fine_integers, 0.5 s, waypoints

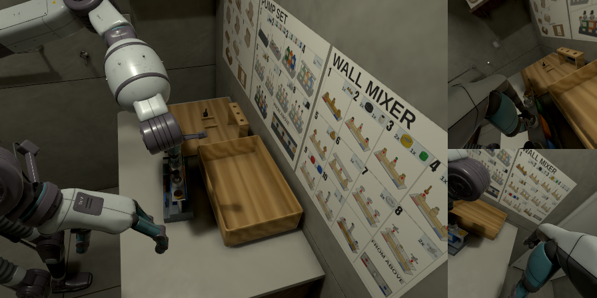R 613 -354 1210, 1 0 -100, 100 0 1, 119, tips 21 -14 152, 30 130 154, 6 130 154. L 689 12 1070, 3 9 -100, 22 -97 -8, 7, tips 21 -38 154, 23 -76 156, 9 -54 93. Camera 765 -637 1711, 10 72 -69, 99 -11 2
61266,-35396,120977,22183,22204,83,11900,2131,-1370,15187,2994,12971,15356,576,13033,15449,68935,1219,106997,-30417,-3308,-627,703,2136,-3773,15359,2344,-7633,15578,894,-5400,9278

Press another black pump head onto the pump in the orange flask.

61243,-35379,120993,22219,22213,-11,11900,2125,-1353,15192,2996,12954,15362,572,13023,15453,68670,1007,106792,-30421,-3307,-628,0,2233,-4691,15151,2491,-6673,15310,895,-5306,8806
